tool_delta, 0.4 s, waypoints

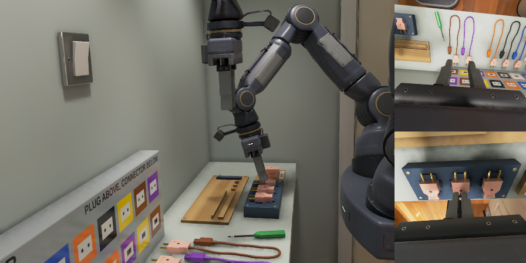R 167 339 1111, 25 97 -8, 20 3 98, 4. L 56 91 796, 1 100 0, -25 0 -97, 30. Base. Camera 417, -1 18 98, 100 5 0

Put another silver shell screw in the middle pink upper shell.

R502500503501499500496 L500500500 B500500500
